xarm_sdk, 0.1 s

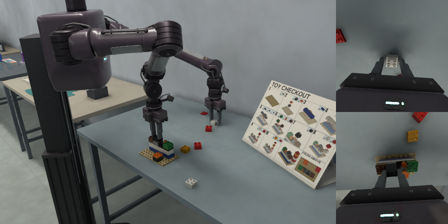R 306 9 94, 0 0 -100, 67 -75 0, 30. L 601 281 20, -1 0 -100, 57 -82 0, 44. Base. Camera 376 -1151 658, -1 93 -37, 100 -1 -7
right.set_servo_cartesian([306.1, 8.9, 93.6, -179.9, -0.1, 41.8])
right.set_gripper_position(235)
left.set_servo_cartesian([601.4, 280.7, 20.5, -180.0, 0.4, 34.7])
left.set_gripper_position(343)
base.move(0.0, 0.0, 0.0)

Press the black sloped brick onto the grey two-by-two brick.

right.set_servo_cartesian([304.6, 10.1, 92.5, -179.9, -0.1, 41.8])
right.set_gripper_position(0)
left.set_servo_cartesian([601.0, 281.2, 19.8, -180.0, 0.3, 34.7])
base.move(0.2, -0.1, 0.0)
